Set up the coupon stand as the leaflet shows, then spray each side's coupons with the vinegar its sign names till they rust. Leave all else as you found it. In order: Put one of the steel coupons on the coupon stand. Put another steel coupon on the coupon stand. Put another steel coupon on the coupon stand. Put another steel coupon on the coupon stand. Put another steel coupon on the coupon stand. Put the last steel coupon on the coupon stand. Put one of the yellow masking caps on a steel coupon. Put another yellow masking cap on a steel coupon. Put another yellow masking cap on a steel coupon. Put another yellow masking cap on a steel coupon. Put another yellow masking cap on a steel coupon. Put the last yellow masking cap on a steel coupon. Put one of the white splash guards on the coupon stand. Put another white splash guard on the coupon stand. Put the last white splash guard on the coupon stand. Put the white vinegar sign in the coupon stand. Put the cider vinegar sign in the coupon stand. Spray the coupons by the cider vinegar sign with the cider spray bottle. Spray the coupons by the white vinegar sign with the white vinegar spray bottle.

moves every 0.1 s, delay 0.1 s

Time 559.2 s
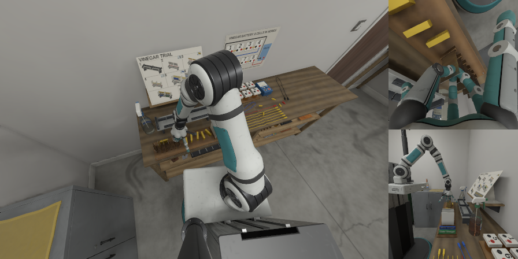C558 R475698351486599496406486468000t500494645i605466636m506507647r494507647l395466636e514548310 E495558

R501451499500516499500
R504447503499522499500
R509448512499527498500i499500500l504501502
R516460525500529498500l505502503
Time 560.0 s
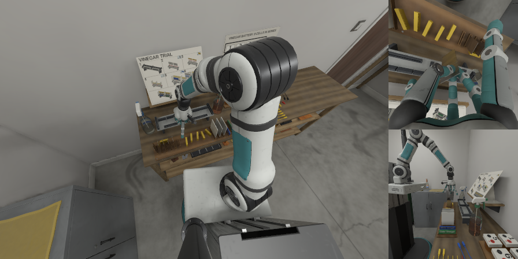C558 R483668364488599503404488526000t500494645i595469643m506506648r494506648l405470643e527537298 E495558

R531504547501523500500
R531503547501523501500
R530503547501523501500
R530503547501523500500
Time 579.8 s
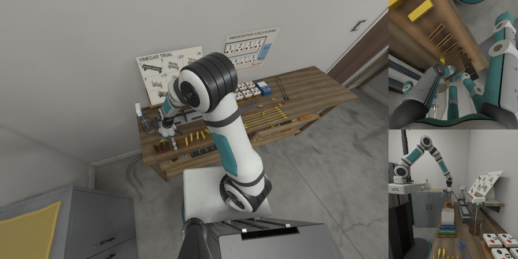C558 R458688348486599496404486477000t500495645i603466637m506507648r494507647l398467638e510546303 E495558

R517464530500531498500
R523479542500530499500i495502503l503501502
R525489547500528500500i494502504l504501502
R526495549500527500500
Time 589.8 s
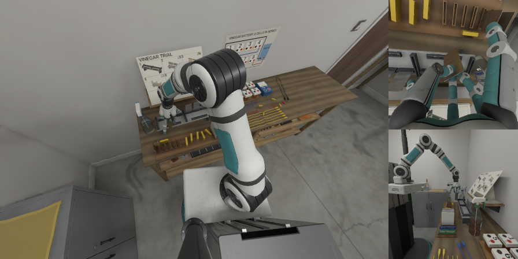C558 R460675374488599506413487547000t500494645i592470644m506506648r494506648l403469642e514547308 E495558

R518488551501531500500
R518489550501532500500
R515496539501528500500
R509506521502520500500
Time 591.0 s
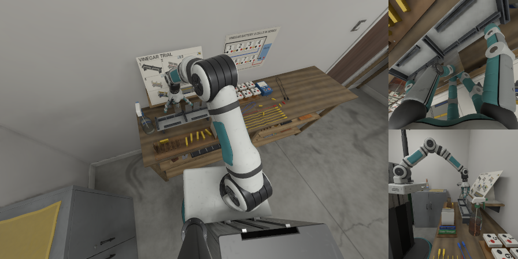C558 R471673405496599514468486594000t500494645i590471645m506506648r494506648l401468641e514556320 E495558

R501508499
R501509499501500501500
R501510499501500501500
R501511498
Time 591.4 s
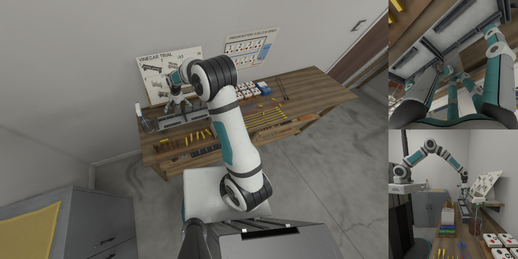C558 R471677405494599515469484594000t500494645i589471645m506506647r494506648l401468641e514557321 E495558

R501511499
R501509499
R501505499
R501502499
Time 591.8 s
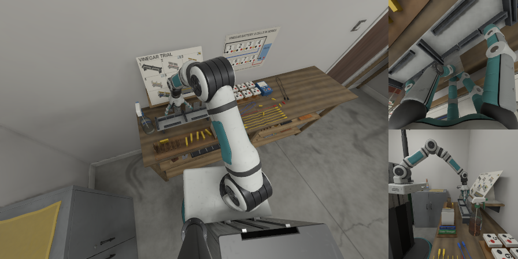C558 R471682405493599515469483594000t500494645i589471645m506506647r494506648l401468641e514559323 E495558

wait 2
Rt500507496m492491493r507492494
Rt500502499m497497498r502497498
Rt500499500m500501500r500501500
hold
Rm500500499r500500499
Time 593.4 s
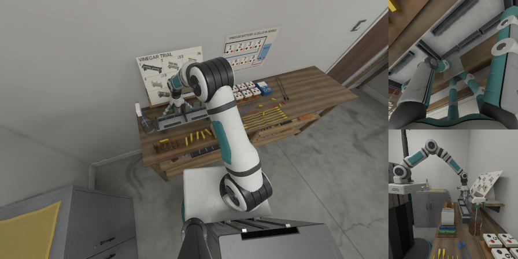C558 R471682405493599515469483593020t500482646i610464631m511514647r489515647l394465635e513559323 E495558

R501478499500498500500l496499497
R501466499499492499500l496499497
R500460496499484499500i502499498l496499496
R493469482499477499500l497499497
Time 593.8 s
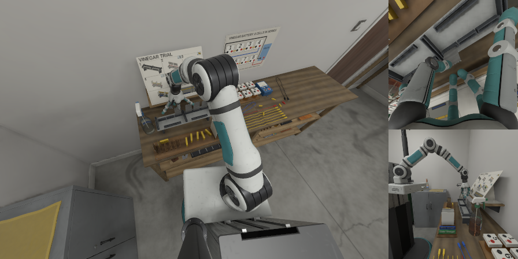C558 R471672405493599514461484591020t500482646i608465633m511514647r489515647l390464632e515556320 E495558

R486484467499473499500l497499497
R481499457499472499500i504499496
R480508454500473499500
R480511453500474500500l497499497
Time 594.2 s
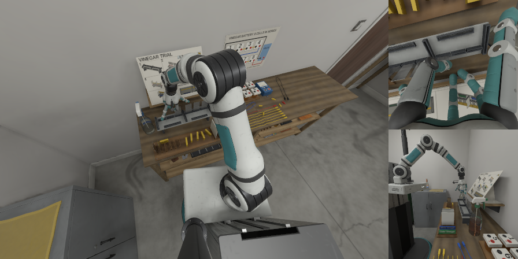C558 R465667393490599510433485572020t500482646i608465633m511514647r489515647l390464631e515550313 E495558

R480511452499475500500i502499498
R480511453499475500500
R480512453499475500500
R480511453499475500500
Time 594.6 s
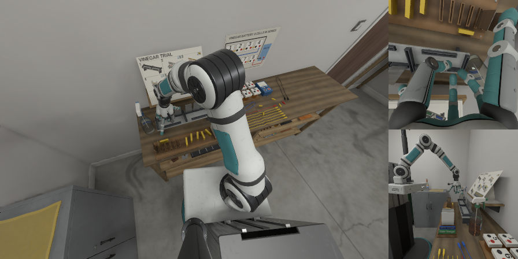C558 R456672374487599506410486542020t500482646i608465634m511514647r489515647l389464631e512546306 E495558

R480511453500475500500
R480513453500474500500
R481516456499474500500
R486522466499476501500
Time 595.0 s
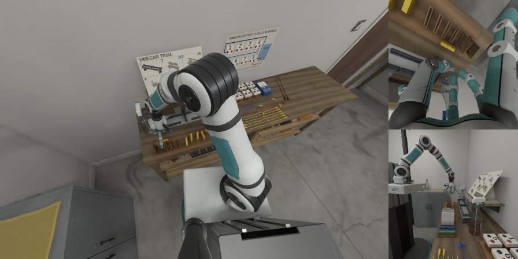C558 R446677354487599501401487505020t500482646i608465634m511514647r489515647l389464631e508546301 E495558

R491526477500478501500
R496524488500483501500
R499519495500489501500
R501511498500494501500
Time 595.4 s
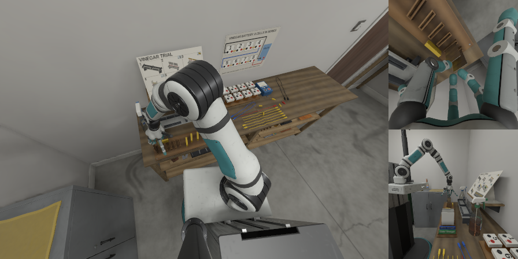C558 R441689343487599496405486472020t500482646i608465634m511514647r489515647l389464631e502549301 E495558

R501504499500497501500
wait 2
R501499499500500500500
hold
R501500499
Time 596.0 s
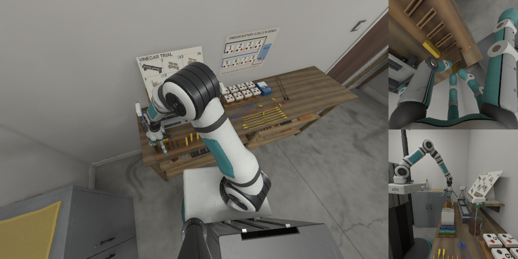C558 R441691343486599495406485468020t500482646i608465634m511514647r489515647l389464631e500551303 E495558

R501505500
R501511500
R501515500
R501516499
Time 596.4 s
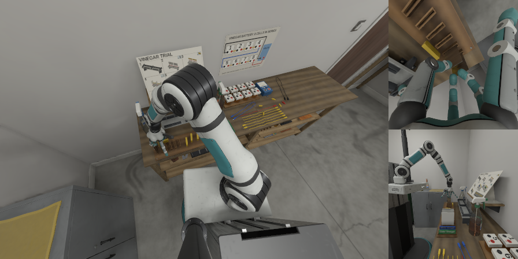C558 R441694343486599495406485468020t500482646i608465634m511514647r489515647l389464631e499553304 E495558

R501514499
R501511499
R501506499
hold
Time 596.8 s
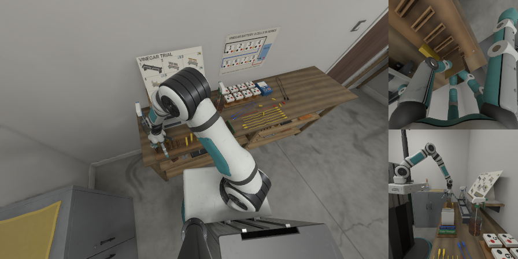C558 R441701343486599495406485468020t500482646i608465634m511514647r489515647l389464631e496556306 E495558

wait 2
Rt500503500i505499495m497497500r502497500l498499498
Rt500505500m497496500r503496500
Rm496496500r503496500
Rt500505500m496495500r503496500l499500499
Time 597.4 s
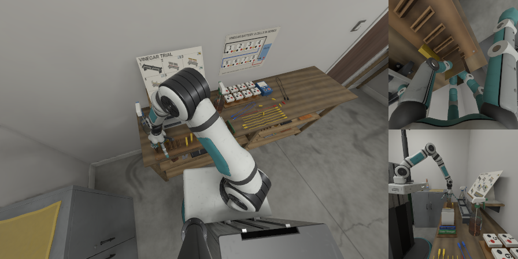C558 R441701343486599495406485468015t500484647i608465633m509513647r491513647l388464630e496557306 E495558

Rt500505500m496495500r503496500
Rt500505500m496495499r503495499
Rt500505500m495493501r504495499
Rt500505500r505494502
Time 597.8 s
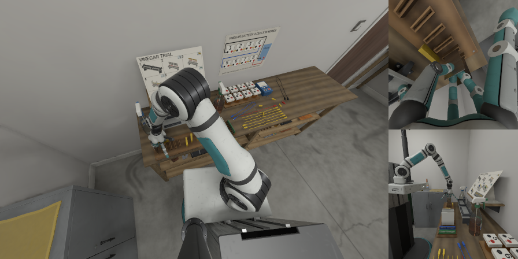C558 R441701343486599495406485468004t500491647i608465633m506508648r493509647l389464631e496557306 E495558

Rt500501500m496496499
Rt500505496i503499497m494493493r505496495l499500499
R502497499t500510493i500500499m491490490r508492490l502501502
R504493500t500513491i497501502m490488489r509491488l506502505
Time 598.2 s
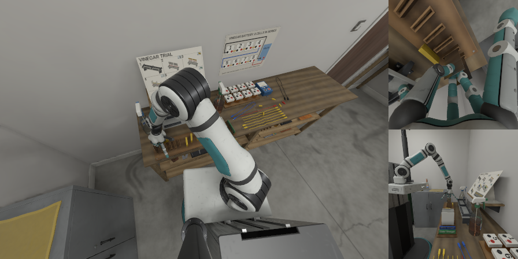C558 R441701343486599495406485468001t500492647i608465633m506506650r493506651l389464631e496557306 E495558

R504484500500502500500i496501503l507502506
R502475500500504500500i497501503m489486492l507502506
R501465502500510500500t500511494i498500501m489486493l506502505
R502458505500521498500r509490492l504501503
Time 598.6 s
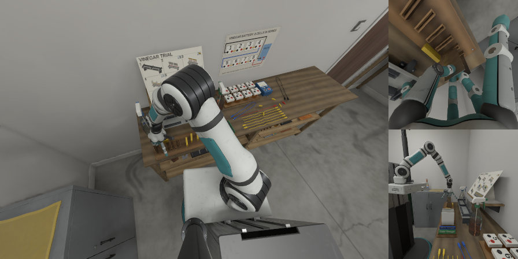C558 R442695343486599495406485471000t500494645i601467639m505506649r493507647l396466637e499553304 E495558

R506460516500529498500i498500501m489486491
R509471532500532499500i496501503
R512481545500533500500t500512492i495502503l501500501
R512486550500532500500i497501502
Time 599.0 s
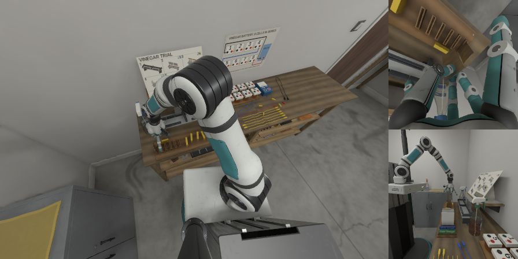C558 R443681349487599500401487502000t500493646i600467640m505505650r493506647l399467640e506547301 E495558

R513487551501532500500i500500499m490486490
R513487550501532500500t500512493i499500500
R513486550501532500500
R513487550501532499500i495502502
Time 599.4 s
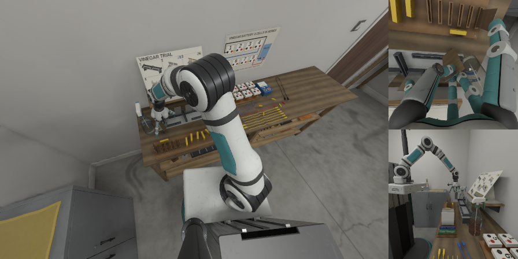C558 R449674373489599506416487553000t500493646i596469642m505505650r493506647l401468640e508549307 E495558

R512488549501532500500
R512490547501531500500i495502502
R510496536501527500500
R506505520501520500500
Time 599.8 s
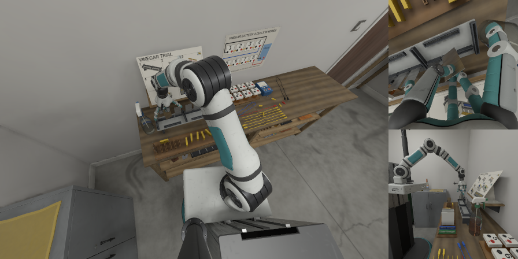C558 R454670394494599511449487585000t500493646i591471644m505505650r494506647l401468640e509555315 E495558

R503509506502512501500
R501506501502506501500
hold
hold
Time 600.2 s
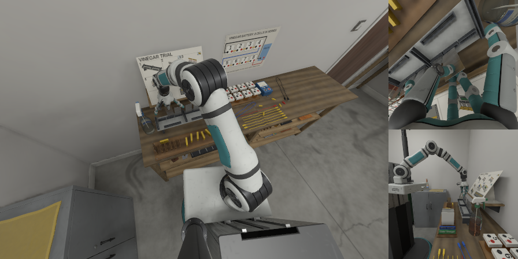C558 R456673400496599514468486594000t500493646i590471644m505505650r494506647l401468640e508558318 E495558

R501499499500500500500t500511493i499500501m489485490
hold
hold
R502501499501501504500
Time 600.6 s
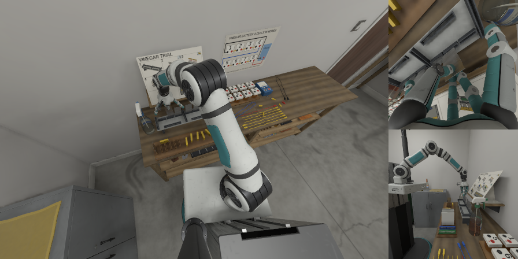C558 R456673400496599514469486594000t500493646i589471645m505505650r494506647l401468640e508558318 E495558

R503504499502502508500
R503507499502502508500
R502508499501501506500
R501510499501501503500
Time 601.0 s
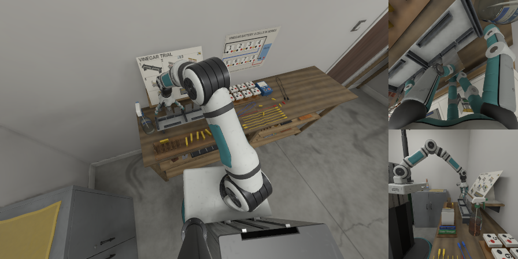C558 R456674400489598516471482594000t500493646i589471645m505505650r494506647l401468640e510557318 E495558

R501512499
R501511499m490484489
R501509499
R502505499
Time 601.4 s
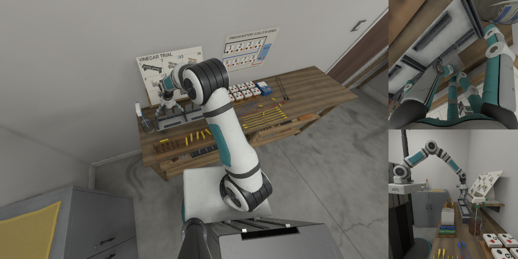C558 R456680400486598517473480594000t500493646i589471645m505505650r494506647l401468640e509559320 E495558

R501502499
hold
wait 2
Rt500506497m495492495r505495497
Rt500499500m500499500r500499500
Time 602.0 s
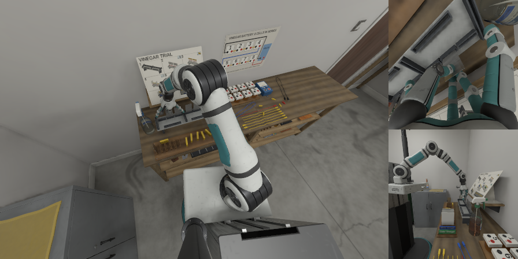C558 R456682400486598517473480594000t500493646i589471645m505505650r493506647l401468640e509560320 E495558

Rm500501499r500501500
Rm502503499r500500499
Rt500499499m503504499r499501499
Rt500499500m501501498
Rt500495500i502500499m502503498r497504500l499500499
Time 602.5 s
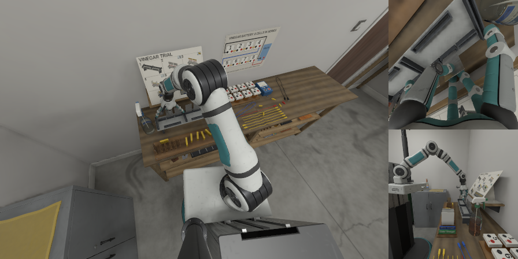C558 R456682400486598517473480594004t500491646i589471645m508508649r492508647l401468640e509560320 E495558

Rt500492500i512496493m503506498r496507500l493498495
Rt500492500i513496492m504507499l492498494
Rt500495500i513496492m503506499r499504500l492497493
Ri512496492m501503500l495498496
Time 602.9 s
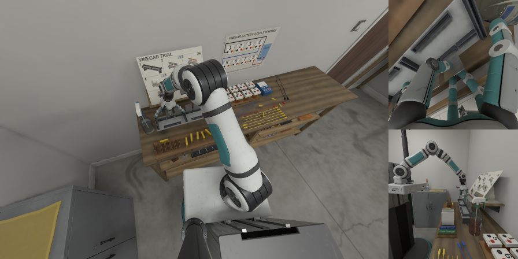C558 R456682400486598517473480594017t500483646i599468640m510513647r489514647l394466636e509560320 E495558

Ri509497493
R502493499i508497493l496499496
R502484499500499500500l496499497
R500475497500493499500i502499498l496499497
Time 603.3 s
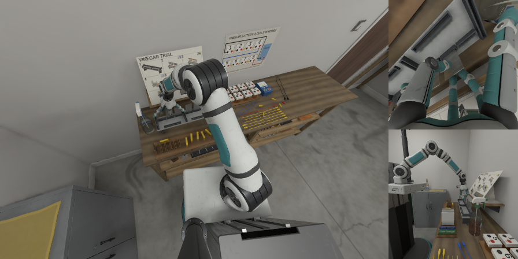C558 R456680400486598517473480594020t500482646i608465633m511515647r489514647l393465634e509559320 E495558

R498471492500483498500l494498495
R493479481500475498500l496499496
R487498465501469498500l497499497
R483513455501466498500i504499496
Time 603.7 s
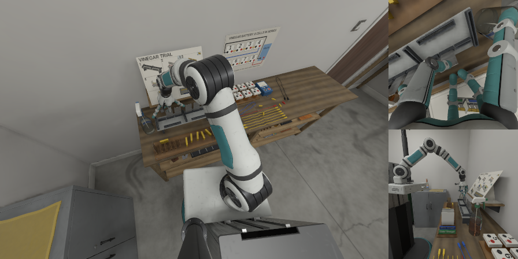C558 R453671395484598513448481583020t500482646i608465634m511515647r489514647l389464631e511554316 E495558

R482517452501465498500l496499496
R482517452501465498500l497499497
R482517452501465498500
R482517452501465499500
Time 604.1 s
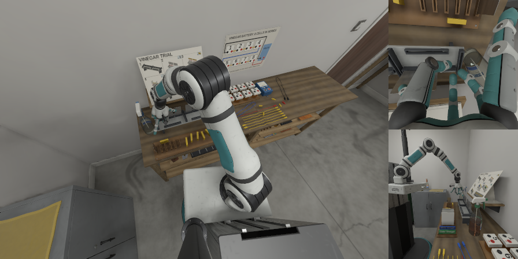C558 R445679374483598506413482546020t500482646i608465634m511515647r490514647l389464631e507552311 E495558

R482517452501465499500
R482516452501466498500
R483516453501466498500
R485514460500471499500
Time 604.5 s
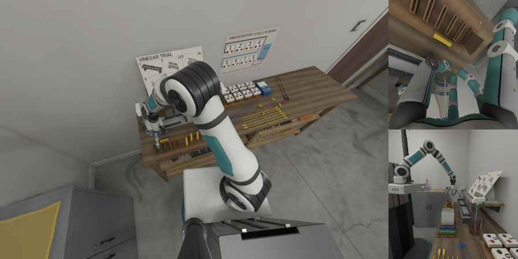C558 R437687354484599499401484496020t500482646i608465634m511515647r490514647l389464631e501553306 E495558

R490510471500480499500
R494504483500488500500
R498501491500494500500
R500500496500497500500
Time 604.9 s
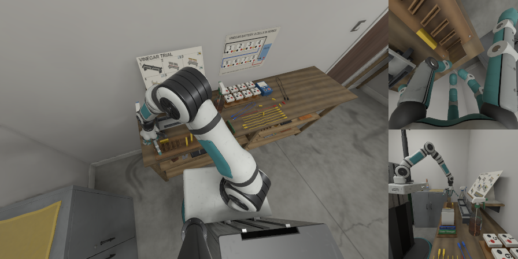C558 R432691343486599495406485469020t500482646i608465634m511515647r490514647l389464631e496554303 E495558

hold
hold
hold
R501505499
R501512499
